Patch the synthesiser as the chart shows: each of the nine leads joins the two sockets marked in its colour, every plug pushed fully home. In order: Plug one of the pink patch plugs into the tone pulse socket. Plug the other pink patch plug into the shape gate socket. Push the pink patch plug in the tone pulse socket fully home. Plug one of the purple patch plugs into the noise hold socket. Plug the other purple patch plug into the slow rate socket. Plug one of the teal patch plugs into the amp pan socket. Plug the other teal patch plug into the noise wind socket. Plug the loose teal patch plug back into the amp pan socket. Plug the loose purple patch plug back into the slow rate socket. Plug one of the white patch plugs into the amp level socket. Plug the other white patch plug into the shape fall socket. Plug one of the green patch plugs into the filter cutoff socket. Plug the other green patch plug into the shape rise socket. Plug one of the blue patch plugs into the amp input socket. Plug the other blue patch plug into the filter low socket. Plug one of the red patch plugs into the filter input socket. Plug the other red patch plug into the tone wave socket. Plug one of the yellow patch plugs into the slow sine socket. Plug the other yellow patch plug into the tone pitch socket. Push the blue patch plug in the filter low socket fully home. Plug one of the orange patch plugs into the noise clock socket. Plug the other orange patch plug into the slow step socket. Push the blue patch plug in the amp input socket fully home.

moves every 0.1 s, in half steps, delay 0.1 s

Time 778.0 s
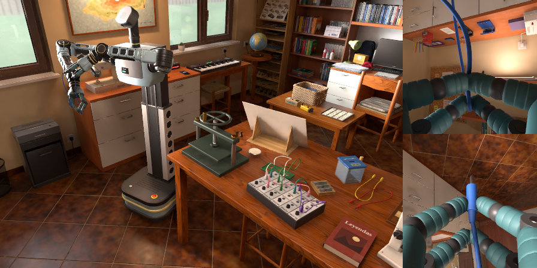C529 R326674638524576440596488524005t519492631i519513631m481505630r481495630e280608737 L333615615416550480524500403000t519504609i519493609m481494629r481507629e456596622

hold
hold
hold
B500499501
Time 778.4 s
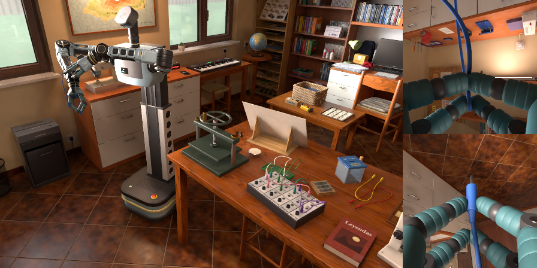C529 R326674637524576440596488524005t519492631i519513631m481505630r481495630e280608735 L333615614416550479524500403000t519504609i519493609m481494629r481507629e456596621

B501499502
B502499502
B502499502
B502499503
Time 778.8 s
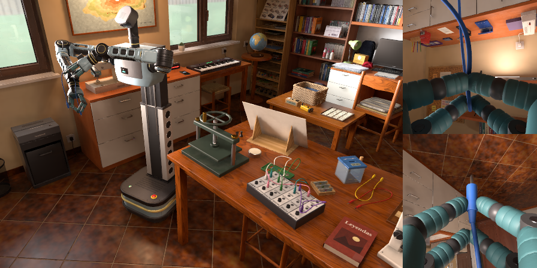C529 R326674637524576440596488525005t519492631i519513631m481505630r481495630e279608734 L333615613416550479525500403000t519504609i519493609m481494629r481507629e456596621

B503499503
B503499503
B503499504
B503499505
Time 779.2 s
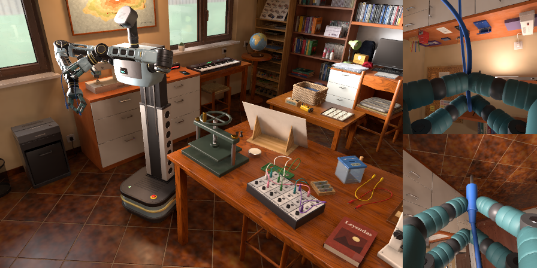C529 R326674635525576441596488526005t519492631i519513631m481505630r481495630e278608732 L333615612416550478526500403000t519504609i519493609m481494629r481507629e456596621

B504499505
B504498504
B504498505
B504498505
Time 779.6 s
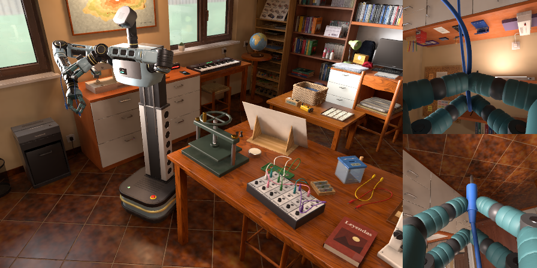C529 R326674633526576441596488527005t519492631i519513631m481505630r481495630e277608730 L334615610416550477527500404000t519504609i519493609m481494629r481507629e456596621

B504498506
B505498506
B505498506
B505498506
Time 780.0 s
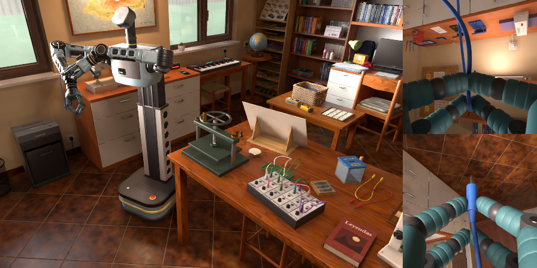C529 R326674631527576441595488529005t519492631i519513631m481505630r481495630e275608726 L334615607417550475529500404000t519504609i519493609m481494629r481507629e456596620

B505498506
B505498506
B505498506
B505498507
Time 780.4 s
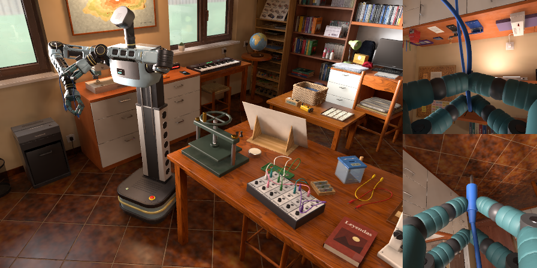C529 R326674628528576442595488530005t519492631i519513631m481505630r481495630e274608723 L334616605417550474530500405000t519504609i519493609m481494629r481507629e456596620

B505498507
B505498506
B506498506
B506498506
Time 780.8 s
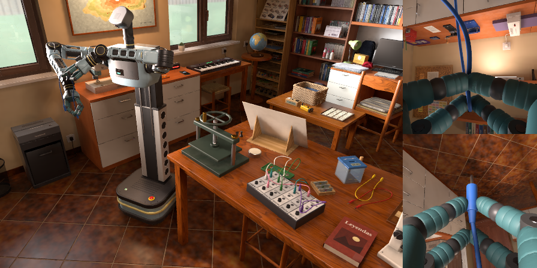C529 R326674625529576442594488532005t519492631i519513631m481505630r481495630e272608719 L335615602418550472532500405000t519504609i519493609m481494629r481507629e457596620

B505498506
B504498506
B504498506
B505498506
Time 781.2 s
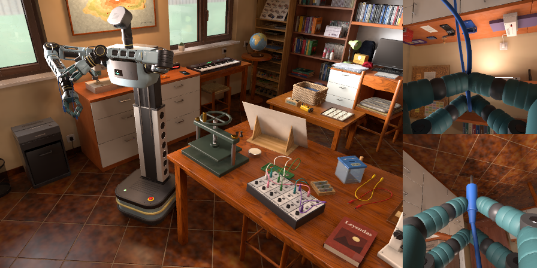C529 R326674622530576443593488534005t519492631i519513631m481505630r481495630e270608715 L336616599418550471534500406000t519504609i519493609m481494629r481507629e457596619

B505498506
B504499505
B504499505
B504499505
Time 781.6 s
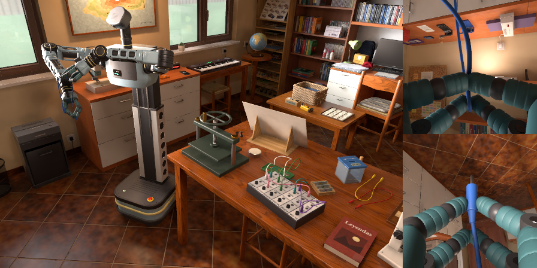C529 R326674619531576443593488535005t519492631i519513631m481505630r481495630e269608711 L336616597419550469535500406000t519504609i519493609m481494629r481507629e457596619

B503498504
B503498504
B503499504
B503499503
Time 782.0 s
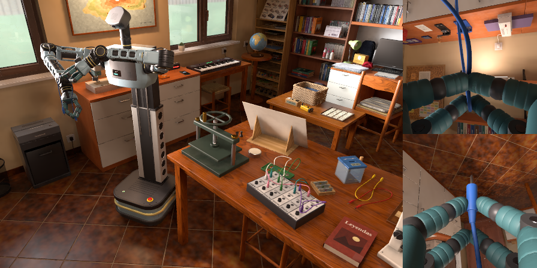C529 R327674618532576444592488537005t519492631i519513631m481505630r481495630e268608709 L337615595419550468537500407000t519504609i519493609m481494629r481507629e457596618

B502499502
B502499502
B502500502
B501500502
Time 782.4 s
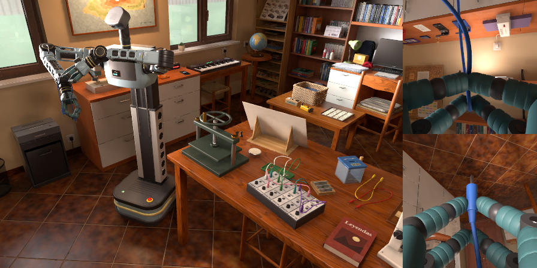C529 R327674616532576444592488537005t519492631i519513631m481505630r481495630e267608707 L337615594420550468537500407000t519504609i519493609m481494629r481507629e457596618

B501500502
hold
hold
B500499500
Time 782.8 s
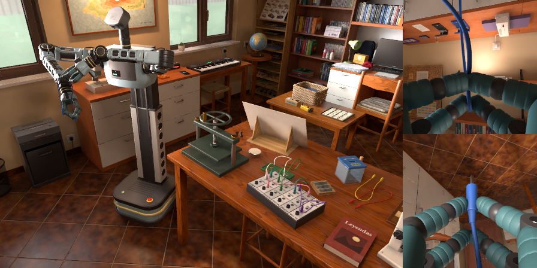C529 R327674616532576444592488538005t519492631i519513631m481505630r481495630e267608706 L337615593420550467538500407000t519504609i519493609m481494629r481507629e457596618

B501499502
Rt500513494i500473485 B503499504
B505498505
B506498506
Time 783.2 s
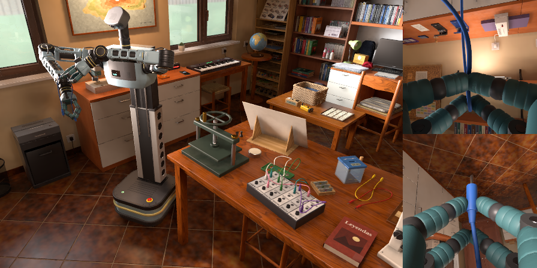C529 R327674615533576444592489538005t519492631i519513631m481505630r481495630e267608705 L338615593420550467538500408000t519504609i519493609m481494629r481507629e458596618

B506497508
B507497509
B508497510
B509497511
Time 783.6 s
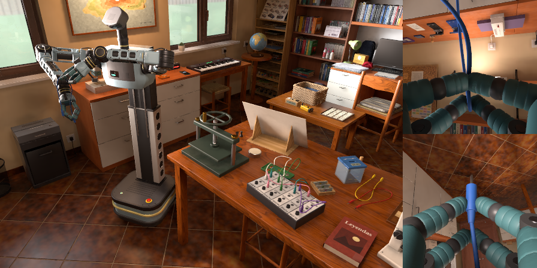C529 R327674611534576445591488540005t519491631i519512631m481505630r481495630e265608700 L338615589421550465540500409000t519504609i519493609m481494629r481507629e458596617

B510496512
B510496512
B510496512
B510496512
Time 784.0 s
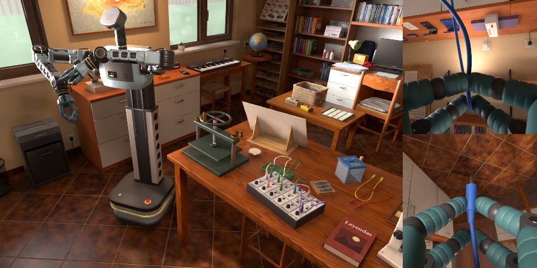C529 R328674605536576446589488543005t519491631i519512631m481505630r481495630e263608692 L340616584422550462544500410000t519504609i519493609m481494629r481507629e458596617

B510496512
B509496512
B509497511
B508497510
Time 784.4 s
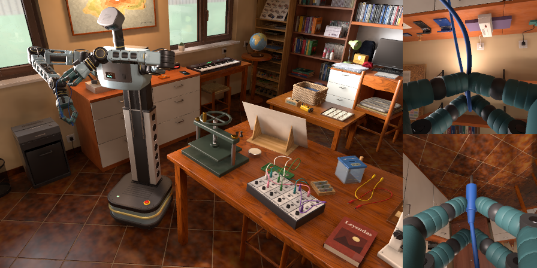C529 R329674600538576448588488547005t519491631i519512631m481505630r481495630e261608685 L342615579423550460547500412000t519504609i519493609m481494629r481507629e459596616

B507497509
B506497509
B506498507
B505498505
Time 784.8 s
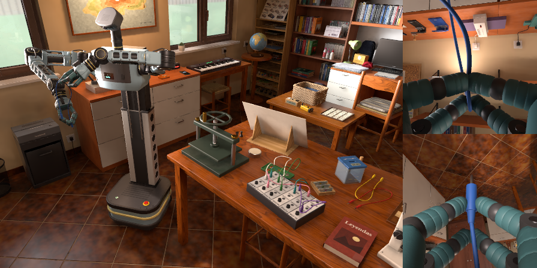C529 R330674596539576449586488549005t519491631i519512631m481505630r481495630e259608679 L343615575425550457549500413000t519504609i519493609m481494629r481507629e459596615

B503499504
hold
L502498504
hold
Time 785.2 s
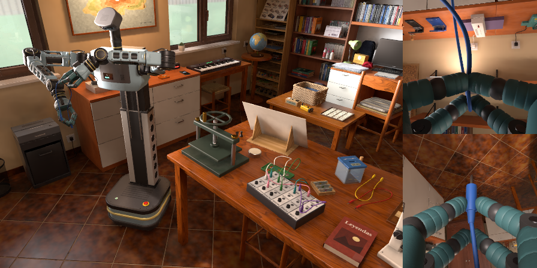C529 R330674595540576449586488550005t519491631i519512631m481505630r481495630e259608676 L344616574425550457550500413000t519504609i519493609m481494629r481507629e459596615

Rt500515493i500475486 B501500501
hold
B501499502
B502499502
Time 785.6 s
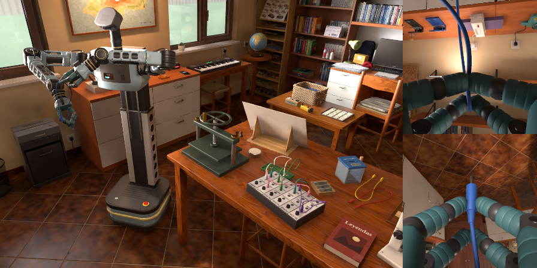C529 R331674594540576449586488550005t519491631i519512631m481505630r481495630e259608675 L344615574425550457550500414000t519504609i519493609m481494629r481507629e459596615

B502499502
B502499502
B503499503
B503499504
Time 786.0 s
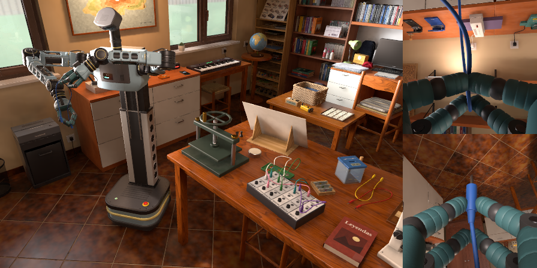C529 R331674594540576450586488551005t519491631i519512631m481505630r481495630e258608674 L344615573425550456551500414000t519504609i519493609m481494629r481507629e459596615

B503499504
B504498505
B504498505
B504498505
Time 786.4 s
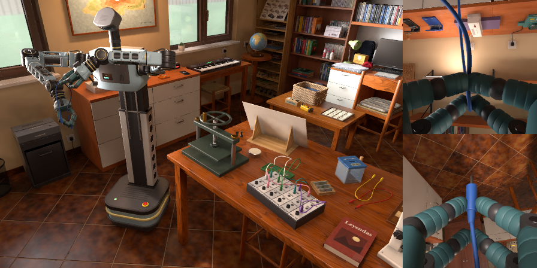C529 R331674591541576450585489552005t519491631i519512631m481505630r481495630e258608671 L345615571426550455552500415000t519504609i519493609m481494629r481507629e460596615

B504499505
B504498505
B504498506
B505498506
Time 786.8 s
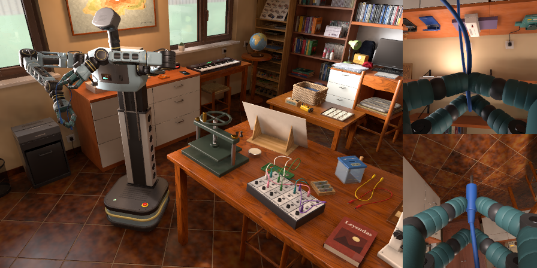C529 R332674589542576451584488553005t519491631i519512631m481505630r481495630e257608668 L346615569427550454553500415000t519504609i519493609m481494629r481507629e460596614

B505498506
B505498506
B505498506
B505498506
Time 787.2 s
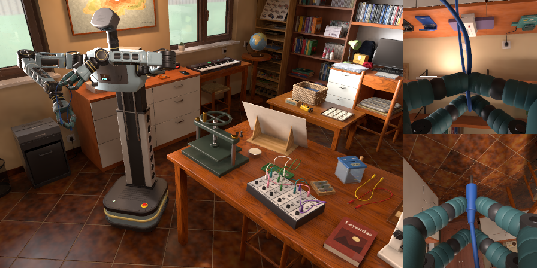C529 R333674587543576451583488554005t519491631i519512631m481505630r481495630e257608664 L347615566427550453555500416000t519504609i519493609m481494629r481507629e460596614

B505498507
B505498507
B506498506
B506498506
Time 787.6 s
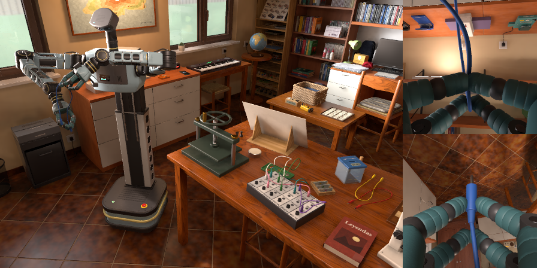C529 R334674584543576452582488556005t519491631i519512631m481505630r481495630e256608660 L348615564428550451556500417000t519504609i519493609m481494629r481507629e461596614

B505498506
B505498506
B505498506
B505498506
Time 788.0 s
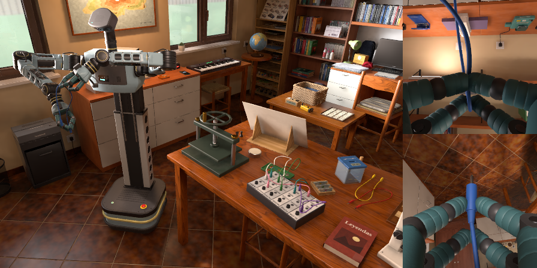C529 R334674581544576453581488558005t519491631i519512631m481505630r481495630e256608655 L349615561429550450558500418000t519504609i519493609m481494629r481507629e461596613

B504498506
B504498506
B504498506
B504499505
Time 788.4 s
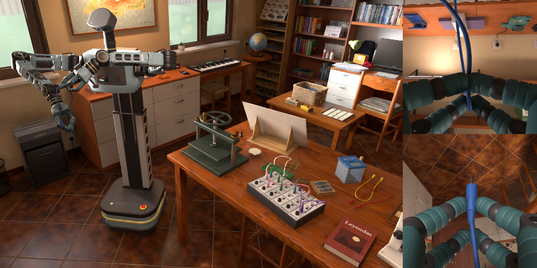C529 R335674579545576454580488559005t519491631i519512631m481505630r481495630e255608652 L351615559430550449559500419000t519504609i519493609m481494629r481507629e461596613

B504499505
B504499504
B504498504
B503498504
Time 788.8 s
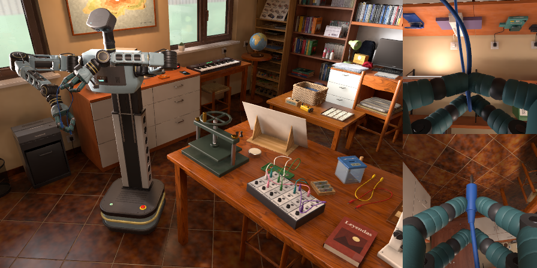C529 R336674576546576454579488560005t519491631i519512631m481505630r481495630e255608648 L352615557431550448560500420000t519504609i519493609m481494629r481507629e462596613

B503499504
B502499503
B502499502
B502499502
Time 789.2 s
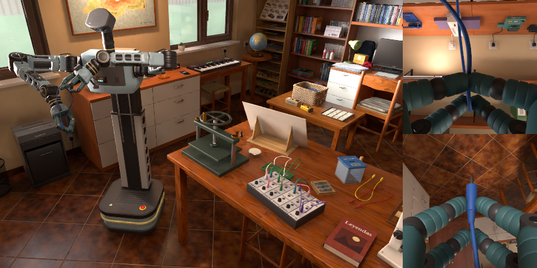C529 R337674575546576455578488561005t519491631i519512631m481505630r481495630e255608646 L352615556431550447561500421000t519504609i519493609m481494629r481507629e462596612

B502500502
hold
B501500501
hold
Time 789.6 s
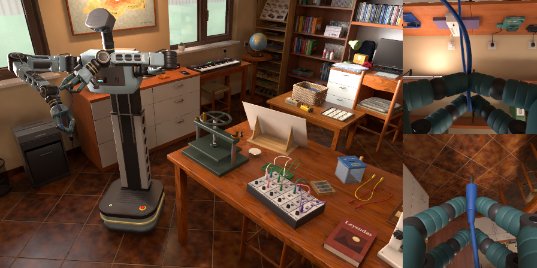C529 R337674574546576455578488561005t519491631i519512631m481505630r481495630e255608645 L353616555432550447562500421000t519504609i519493609m481494629r481507629e462596612

hold
B501499501
B502499503
B503499505
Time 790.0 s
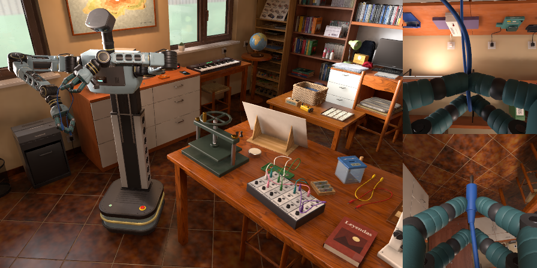C529 R337674574546576455578489561005t519491631i519512631m481505630r481495630e255608644 L353615555432550447562500421000t519504609i519493609m481494629r481507629e462596612

B504498506
B506497507
B507497508
B508497509
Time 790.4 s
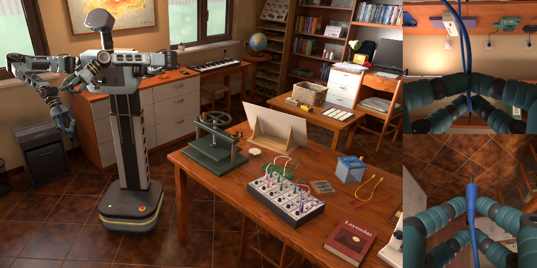C529 R338674571547576456577489563005t519491631i519512631m481505630r481495630e254608640 L355615553433550445563500423000t519504609i519493609m481494629r481507629e462596612

B508497510
B509497511
B510496512
B510496513
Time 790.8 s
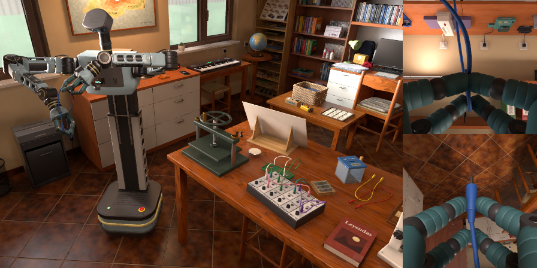C529 R340674567549576458575488565005t519491631i519512631m481505630r481495630e254608634 L357615549434550443566500424000t519504609i519493609m481494629r481507629e463596611

B510496513
B510496512
B510496512
B509497511
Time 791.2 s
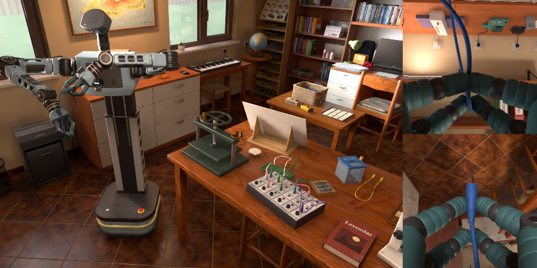C529 R343674562550576460572488568005t519491631i519512631m481505630r481495630e254608625 L360615544437550441568500427000t519504609i519493609m481494629r481507629e463596611

B508497511
B508497510
B508497509
B506497508
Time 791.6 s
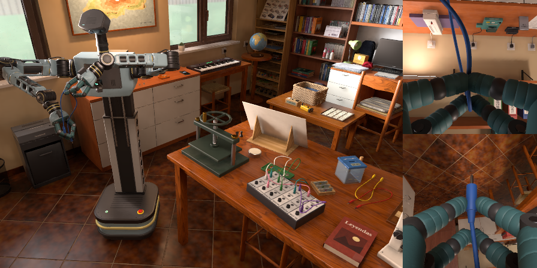C529 R345674558551576461570488570005t519491631i519512631m481505630r481495630e255608618 L363615541439550439571500429000t519504609i519493609m481494629r481507629e464596610

B505498507
B504498505
B503499503
hold
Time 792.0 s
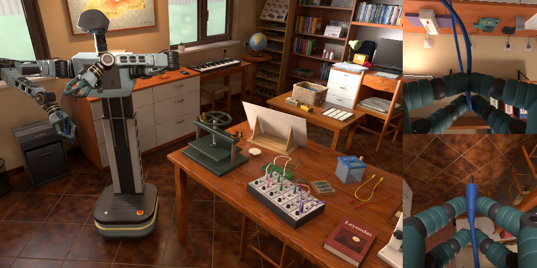C529 R346674555552576462569488571005t519491631i519512631m481505630r481495630e255608614 L365615539440550438572500430000t519504609i519493609m481494629r481507629e465596610

hold
B501500501
hold
B501499501
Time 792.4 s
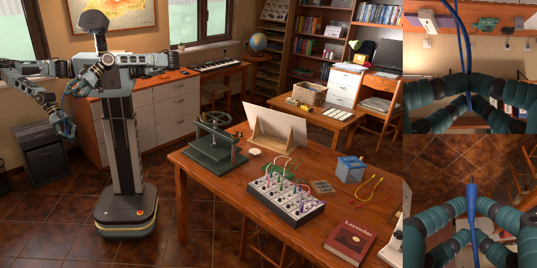C529 R347674555552576462569489572005t519491631i519512631m481505630r481495630e255608613 L365615538440550438572500431000t519504609i519493609m481494629r481507629e465596610

B501499501
B502499502
B502499503
B502499503
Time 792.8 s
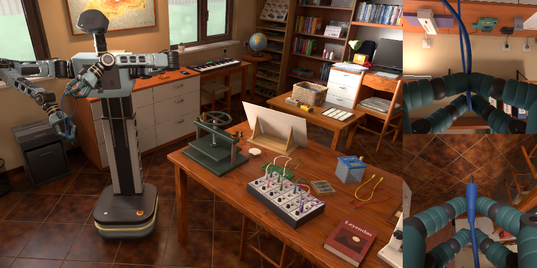C529 R347674554552576462568488572005t519491631i519512631m481505630r481495630e255608612 L365615538440550437572500431000t519504609i519493609m481494629r481507629e465596610

B502499503
B503499504
B504499504
B504499504
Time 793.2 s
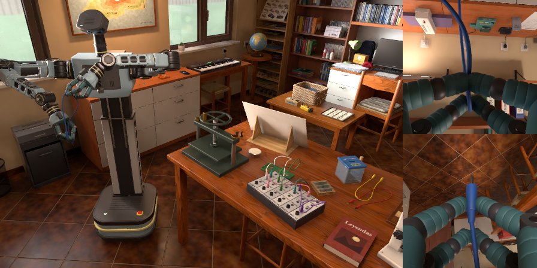C529 R348674553553576463568488573005t519491631i519512631m481505630r481495630e255608610 L366615537441550437573500432000t519504609i519493609m481494629r481507629e465596610

B504498505
B504498505
B504498505
B504499505
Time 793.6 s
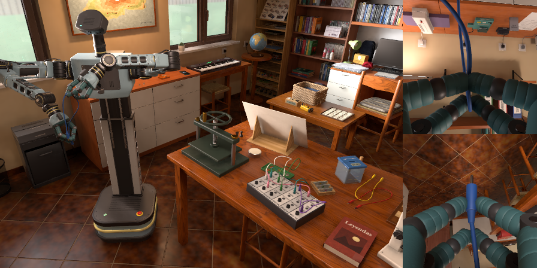C529 R349674551553576464567488574005t519491631i519512631m481505630r481495630e256608606 L368615535442550436574500433000t519504609i519493609m481494629r481507629e465596609

B504498506
B505498506
B505498506
B505498506
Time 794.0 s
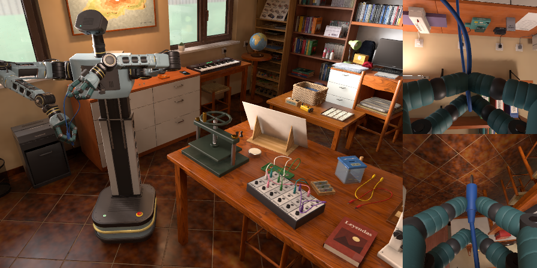C529 R350674549554576465565488575005t519491631i519512631m481505630r481495630e256608603 L369615533443550435575500434000t519504609i519493609m481494629r481507629e466596609

B505498506
B505498507
B505498507
B505498506
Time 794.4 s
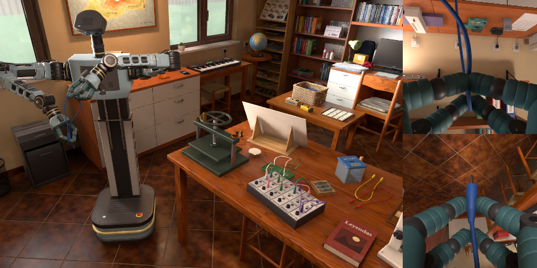C529 R352674546555576466564488576005t519491631i519512631m481505630r481495630e257608599 L371615531444550434576500436000t519504609i519493609m481494629r481507629e466596609

B505498506
B505498506
B506498507
B505498506
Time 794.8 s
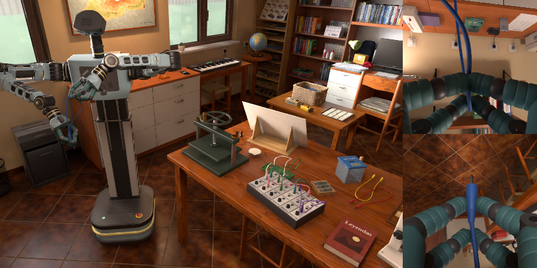C529 R353674544555576467563488577005t519491631i519512631m481505630r481495630e257608594 L373615529445550433578500437000t519504609i519493609m481494629r481507629e466596609

B505498506
B505498506
B505498506
Ri500476487 B504498506
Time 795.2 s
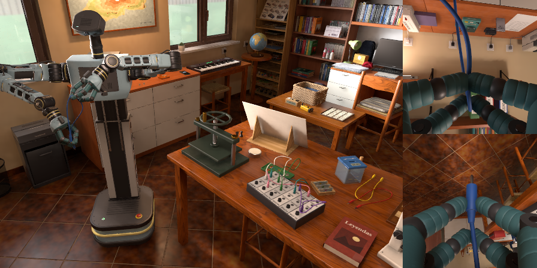C529 R355674541556576468561488578005t519491631i519512631m481505630r481495630e258608590 L375615527447550432579500438000t519504609i519493609m481494629r481507629e467596608

B504498505
B504498505
B504499505
B504499505
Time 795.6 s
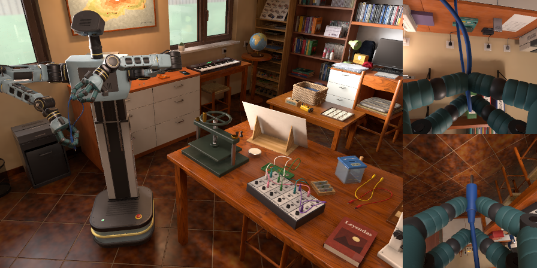C529 R356674540556576469560488579005t519491631i519512631m481505630r481495630e259608587 L376615525448550431580500440000t519504609i519493609m481494629r481507629e467596608

B503499504
B503499503
B503499503
B503499503
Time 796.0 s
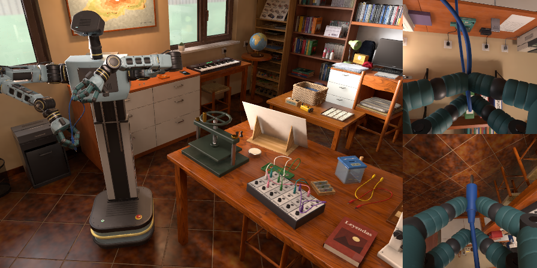C529 R358674538557576469559488580005t519491631i519512631m481505630r481495630e259608584 L378615524448550430580500440000t519504609i519493609m481494629r481507629e468596608

B502499503
B502499502
B501499502
hold
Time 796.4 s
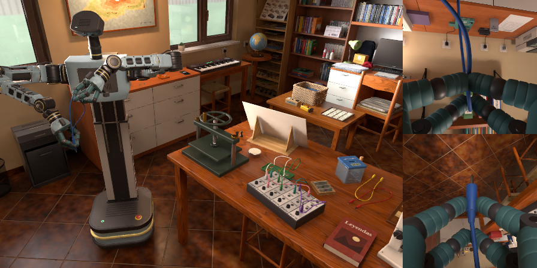C529 R358674537557576470558488580005t519491631i519512631m481505630r481495630e260608582 L379615523449550430581500441000t519504609i519493609m481494629r481507629e468596608

hold
B501500501
hold
B501499501
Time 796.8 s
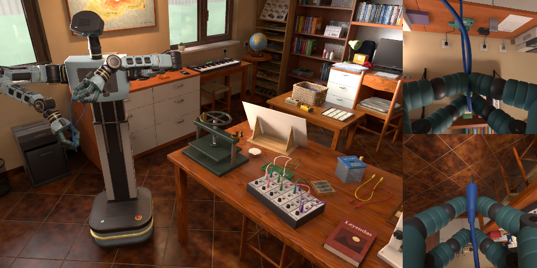C529 R358674537557576470558489581005t519491631i519512631m481505630r481495630e260608582 L379615523449550430581500441000t519504609i519493609m481494629r481507629e468596608

B502499503
B504499505
B505498506
B506497507
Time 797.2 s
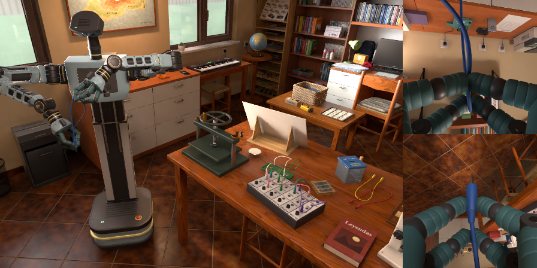C529 R359674536557576470557488581005t519491631i519512631m481505630r481495630e260608580 L380615522450550429582500442000t519504609i519493609m481494629r481507629e468596608

B507497508
B508497509
B509497511
B509497512
